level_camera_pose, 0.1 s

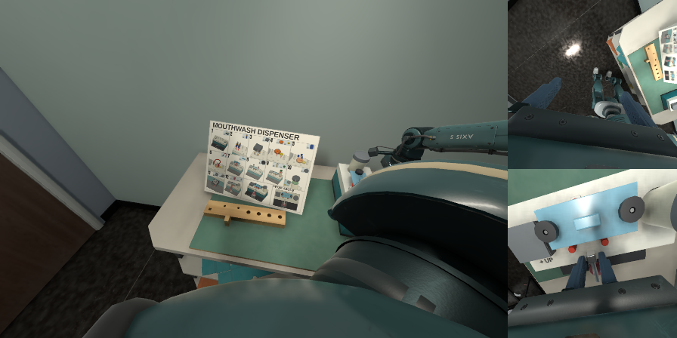R 463 462 412, -1 100 0, 23 0 97, 24. L -436 -1 54, 0 100 0, 82 0 57, 110. Base. Head -35 42. Camera 619, 0 67 74, 100 0 0
R616616353499600500523500597024 L391500264500600500582500557110 B500500500 E500500

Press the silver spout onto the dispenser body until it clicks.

R613607349 L391500263
